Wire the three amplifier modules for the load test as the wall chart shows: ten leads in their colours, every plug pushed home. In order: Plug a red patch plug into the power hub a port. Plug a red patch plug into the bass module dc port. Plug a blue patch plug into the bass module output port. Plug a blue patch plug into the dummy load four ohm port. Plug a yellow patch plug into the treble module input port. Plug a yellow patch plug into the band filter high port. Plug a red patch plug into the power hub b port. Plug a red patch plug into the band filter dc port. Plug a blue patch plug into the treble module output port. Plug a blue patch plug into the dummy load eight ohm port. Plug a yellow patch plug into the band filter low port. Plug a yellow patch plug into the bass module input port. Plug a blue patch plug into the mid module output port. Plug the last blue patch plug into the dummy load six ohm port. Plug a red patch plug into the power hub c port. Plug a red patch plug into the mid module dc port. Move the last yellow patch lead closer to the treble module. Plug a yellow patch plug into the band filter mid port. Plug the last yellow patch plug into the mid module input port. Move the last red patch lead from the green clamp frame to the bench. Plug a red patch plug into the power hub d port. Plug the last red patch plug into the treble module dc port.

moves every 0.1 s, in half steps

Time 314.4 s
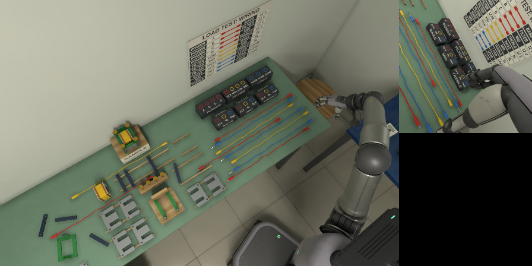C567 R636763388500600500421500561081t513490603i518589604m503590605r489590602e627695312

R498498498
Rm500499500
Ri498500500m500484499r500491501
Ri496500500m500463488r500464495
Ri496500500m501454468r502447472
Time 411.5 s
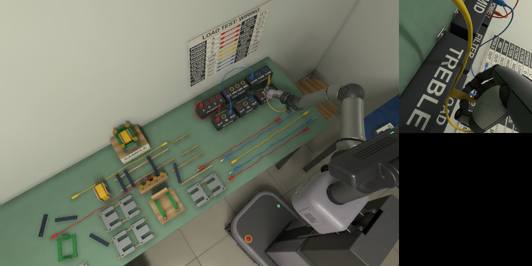C567 R591819452482543589402486487000t511530589i516547591m506538553r492536547e650738393

R502524500
R502522498
hold
hold
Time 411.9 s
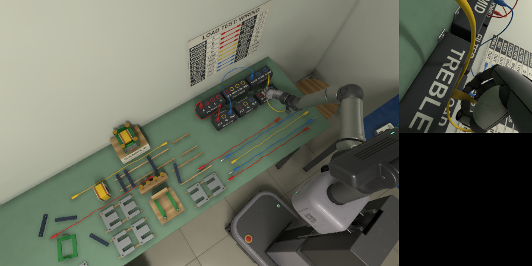C567 R590819452482543589402484487000t509531588i516547591m506538553r492536547e650739393

R504508498498500486500t506512495i503487493
R502496498500500476500t502504499i501495498
R502494498502500468500t500499500i500501500
R502494500504500466500t500498500i500501500
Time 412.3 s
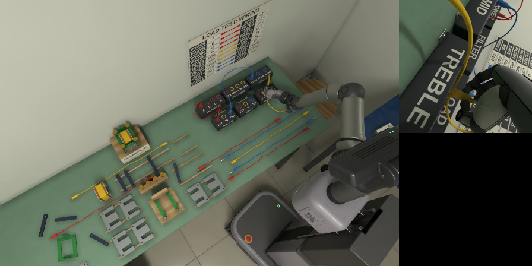C567 R591819452485544588401493487001t509530589i515549592m506538553r492536547e650736393

R500494500504500474500t500497500i500502499
R500490496t500497500i500502499e500484498
R500480482t500497500
R502466468t500499500
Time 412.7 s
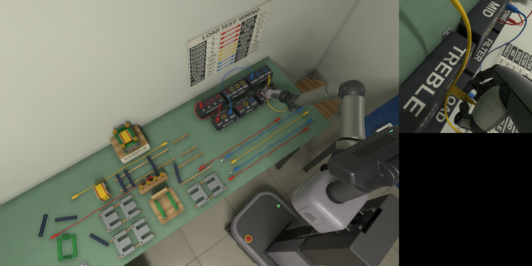C567 R591818452490544589401504487006t509526588i515551591m506538553r492536547e649732393

R502444464t501501500i500501500
R502420470t503500501i500502500m500499504r500499504
R502392480t504499501m500500505
R506374486498502500500t503497501i499503500m500500505r500499505
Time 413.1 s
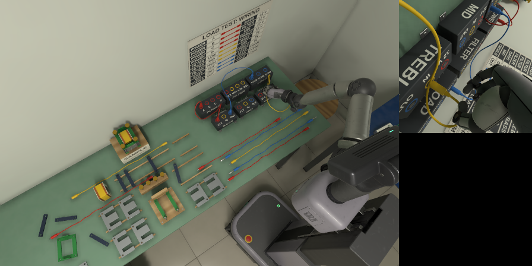C567 R592808447490544589401504487006t512526589i515553591m506537556r492535550e655724390

R526384482496514502500t502497501m500500505r500499505
R552410473490528506500
R574454467488540508500t501499501m500499503e521436460
R584492467486548508500r500500501e516460472
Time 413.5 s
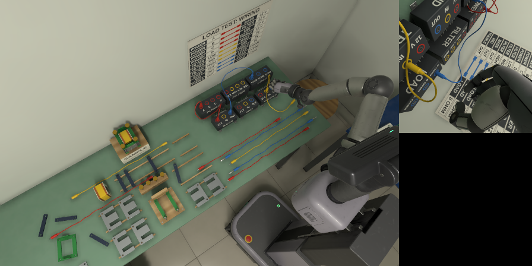C567 R598793444499548588400502497010t514524590i514555591m506537561r492534555e659710382

R584524469484550508500
R578546471484552508500
R572560473484552508500
R566570473484552508500
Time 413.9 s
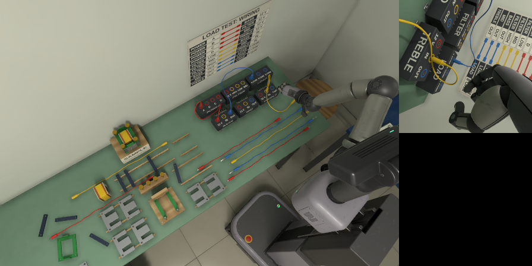C567 R611798440519555581403498524010t514523591i514555591m506536562r492534555e660709381

R560576475484552508500e506550524
R554580479484550510500
R544582483484548508500
R536584488486546508500
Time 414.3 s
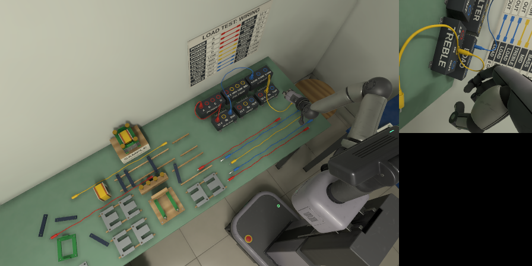C567 R621811436536564568413496550010t514523591i514555591m506536562r492534555e661717385

R526574490488540506500
R518562492490532506500
R510540496492522504500e500538510
Re502522504
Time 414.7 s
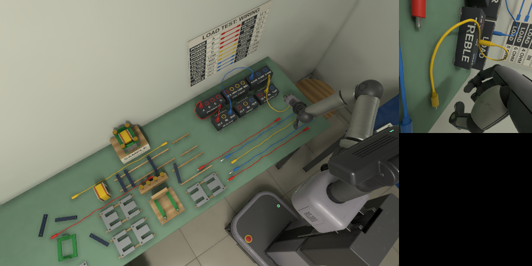C567 R624821435546569556424497565010t514523591i514555591m506536562r492534555e660726389

R502508498
hold
hold
hold
R492480500500492500500t500497500i499503500
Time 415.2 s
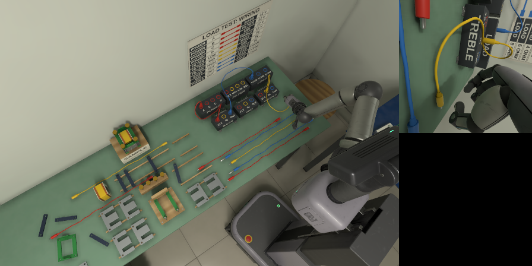C567 R625823435547570554426498567010t514523591i514555591m506536562r492534555e660727389

R484460504500484500500
R472432508502474500500i500502500
R464414510502466500500
R452402513500458500500e506418466
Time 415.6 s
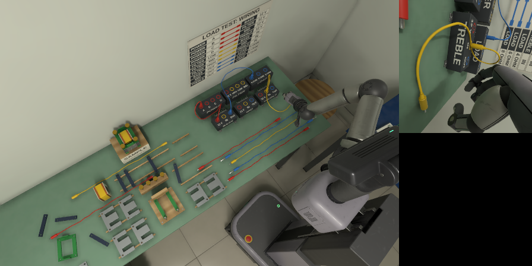C567 R621815436540569560419497558014t514521591i514558591m506536562r492534555e661720386

R442402515500454500500e506422464
R422420517500450500500e500448476
R404446519500448500500
R388482523500448500500
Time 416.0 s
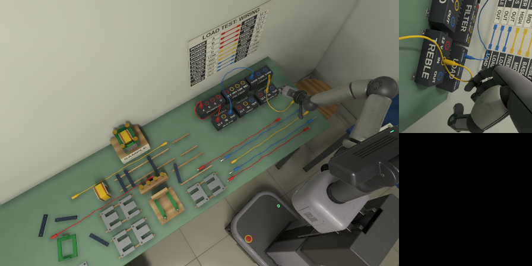C567 R610802439524569568407497536014t514520591i514558591m506536562r492534555e661710382

R382516528500450500500
R406554529500462500500
R438580531500474500500
R470588526
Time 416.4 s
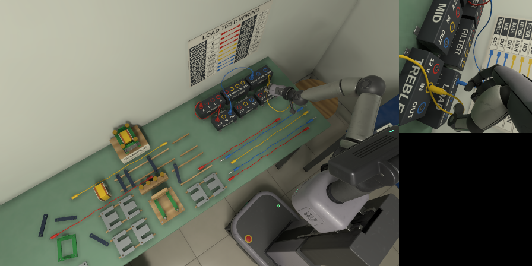C567 R594807443508569572401498514014t514520591i514558591m506536562r492534555e655718388

R490582522
R500570514e494568518
R502558508e496554512
R502546504e498544508
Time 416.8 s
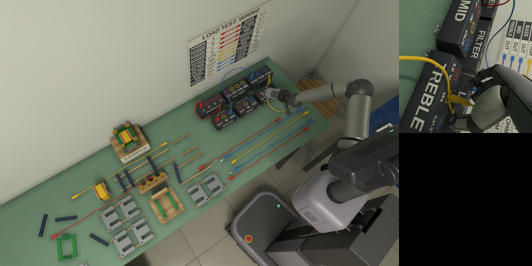C567 R592819446506569572401498511014t514520591i514558591m506536562r492534555e653729391

R502536500
R506522498
R514510496
R522502494
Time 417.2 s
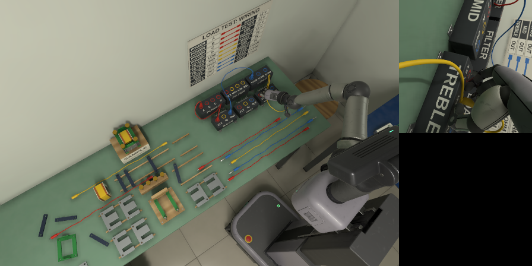C567 R593823447506569572401497511014t513521590i514558591m506536562r492534555e653733392

R526502494
R530500496
R528498496
R526490496t502499501
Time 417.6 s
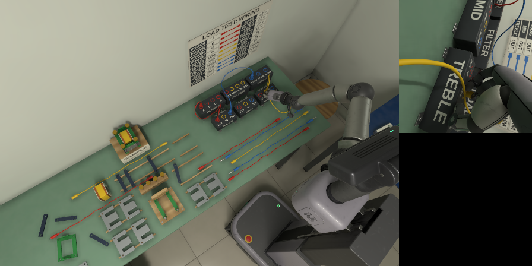C567 R597823446506569572401497511014t513521590i514559592m506536562r492534555e657733391

R518480496i500499500
R508468496t501500500
R498458498t499500500
R496466498
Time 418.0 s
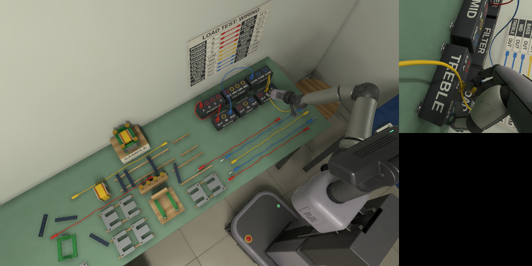C567 R599820446506569572401497511014t515520591i514558592m506536562r492534555e661731389

hold
hold
R498496498
hold
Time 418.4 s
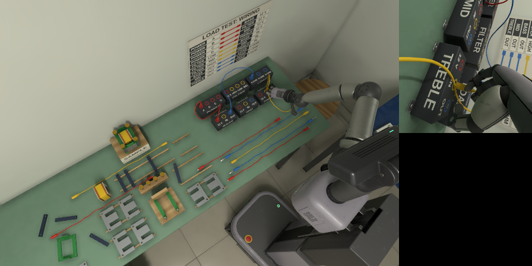C567 R599817446506570572401497511014t514520591i514558592m506536562r492534555e661729389

hold
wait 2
R498496500494510510500t500502499i500498499
R498496502488518520500t501508497i501493497m500500499r500500499
R498494502482526528500t500502499i500498499m499500500r500500501
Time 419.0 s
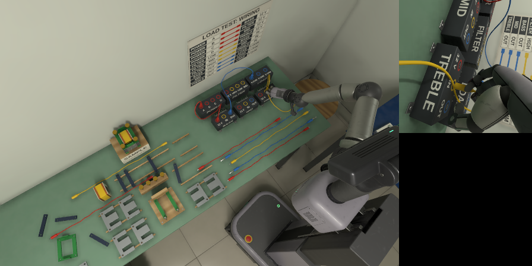C567 R599817446506571570401494515011t514523590i515556590m506536562r492534555e661730389

R498494502480530530500t501507498i501493498m500500499r500500499
R498494502480532532500t500499502i500501502m500500501r500500501
R498496502478532534500t500502500i500497500m500501500r500500499
R498496502478532534500t500497501i499503501m500500501r500500501
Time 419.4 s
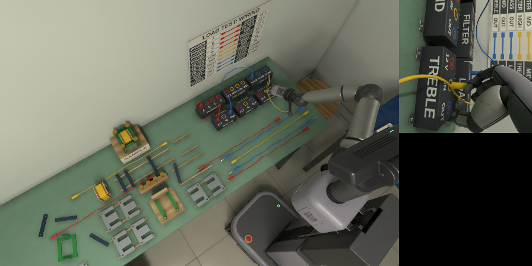C567 R598817446505578562406482530006t514526590i515553591m505536562r492534555e664732388

R498494504478532534500i500502501
R498494504478532534500
R498494502478532534500
R498494502478532534500
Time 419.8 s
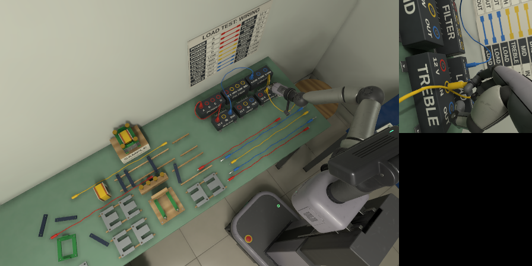C567 R598817447498587550419469550009t514524590i515555592m505536562r492534556e666734387

R498494504478534534500
R500494504478532534500i499500500
R500496504478532534500
R500496502478532534500
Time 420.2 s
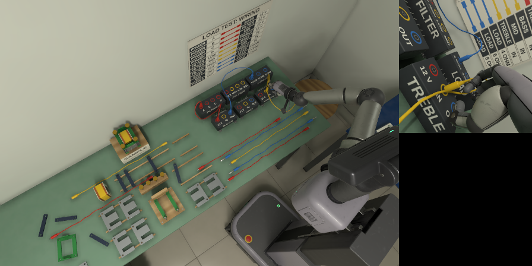C567 R598816447490591540436463567009t515524590i515554592m505536562r492534556e668736387

R500496502478532534500
R498496502480534534500
R500496502480534534500
R500496502478532532500
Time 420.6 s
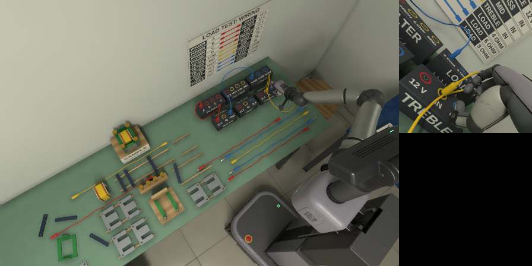C567 R597816447479592532456462581009t515524590i515554592m505536562r492534556e669738386

R500496502478532534500
R500496502478532534500
R500496502478532534500
R498496502478532534500
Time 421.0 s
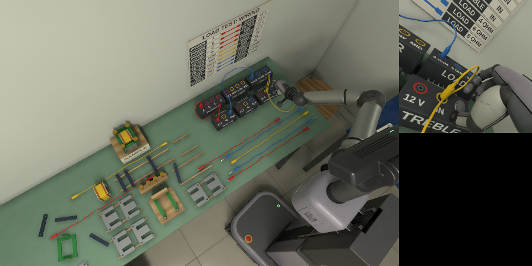C567 R597815448467591526478466592009t515524590i515554592m505536562r492534556e670739386

R500498502478532534500
R500498502478532534500
R500498502478532532500
R500498500478532532500
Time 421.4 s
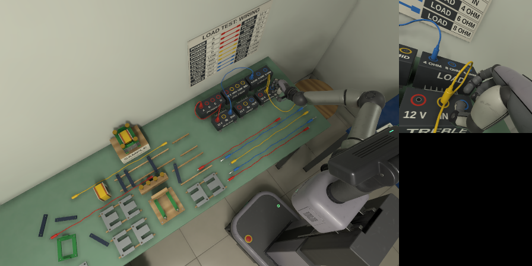C567 R597815448455587522500476597009t515524590i515554592m505536562r492534556e670740386

R498498500478534532500
R498496500480532534500
R498498500480532532500
R500498500480528530500
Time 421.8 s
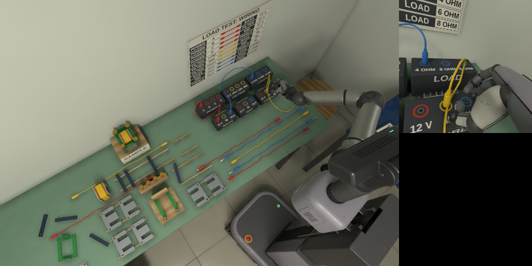C567 R596815448444580521520489597009t515524590i515554592m505536562r492534556e670741386

R500498500482526526500
R500498498488518518500
hold
R498498498
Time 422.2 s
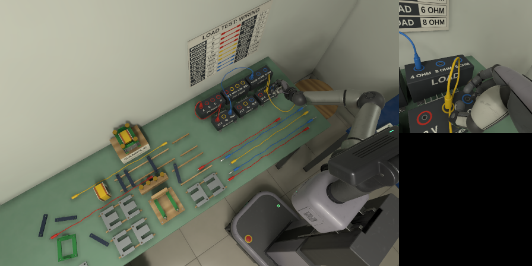C567 R596815449437575521532499595009t515524590i515554592m505536562r492534556e670741386

hold
hold
hold
R490506502
R480514504
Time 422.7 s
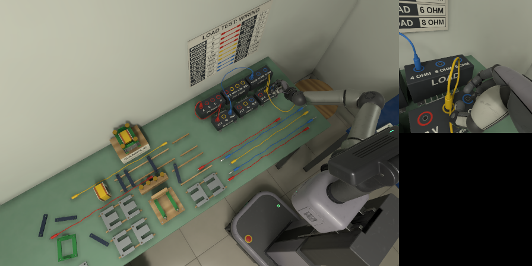C567 R596815449437574522532500595009t515524590i515555592m505536562r492534556e670741386

R474520508
R472520508
R476516508
R478510504
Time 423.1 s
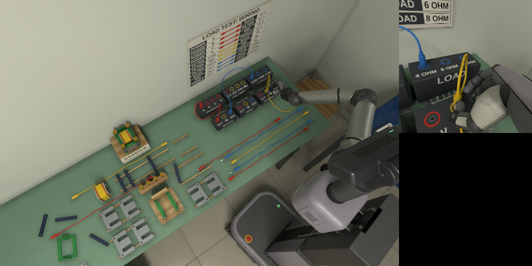C567 R592818450437575522532500595009t515524590i515555592m505536562r492534556e664741389

hold
R492502500
hold
Rt500504500i501496500
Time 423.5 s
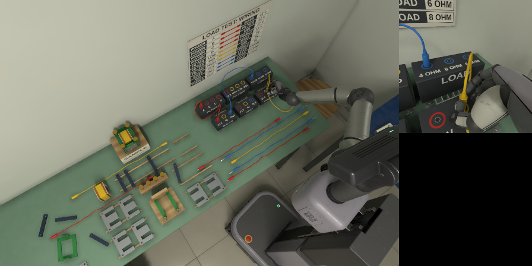C567 R590819451437575522532500595009t515524590i515555592m505536562r492534556e661741390

Rt500505500i501495500
Ri501495500
Rt500498500i500495500
Ri500499500
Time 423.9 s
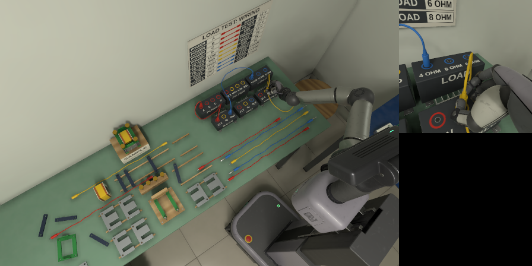C567 R590819451437575522532500595003t515528590i515550592m505536562r492534556e661741390

Rt501505497i501494496m500500499r500500499
Rt501513494i502488492m500500497r500500497
Rt502517491i503485489
Rt502515492i502486490m500500497r500500497
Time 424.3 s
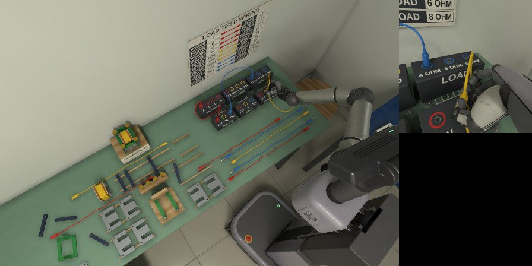C567 R590819451437575521532500595001t515528589i518547591m505536560r492534553e661741390

Rt502513494i500488493m500500497
Rt501508497i500492496r500500498
Ri501491496m500500497r500500498
Rt502510495i502489494r500500498
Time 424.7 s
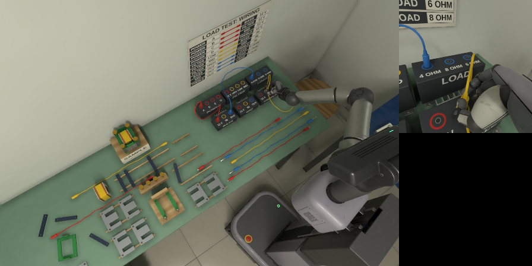C567 R590819451437574522532500595001t514529590i515547591m505536557r492534551e661741390

Rt503512494i503488492m500500497r500500498
Rt503514493i503486491r500501498
Rt502510496i502490494m500501498r500501498
Rt502510495
